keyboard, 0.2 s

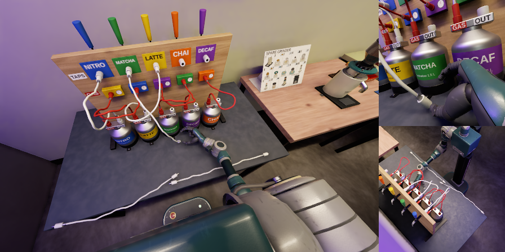R -36 681 379, -90 44 6, -17 -46 87, 52, tips 15 13 124, 23 80 125, 6 80 125, -10 40 66, -21 39 59. Base. Head -16 56. Camera 722, 0 83 56, 100 0 0

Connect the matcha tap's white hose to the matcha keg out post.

> a1 s2 q1
